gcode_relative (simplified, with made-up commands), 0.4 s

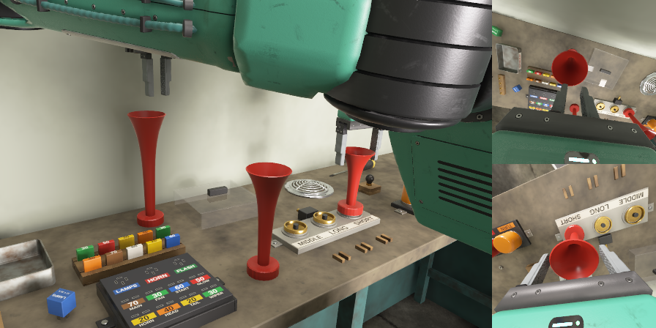R 475 -211 159, 1 -1 -100, 11 99 -1, 93. L 675 193 304, 1 0 -100, 11 -99 0, 25. Base. Camera -103 508 412, 78 -55 -30, -56 -83 4

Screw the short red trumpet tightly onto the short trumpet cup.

T1 G91 G1 X0.0 Y0.0 Z0.0 A-0.5 B0.8 C47.4 S92.5
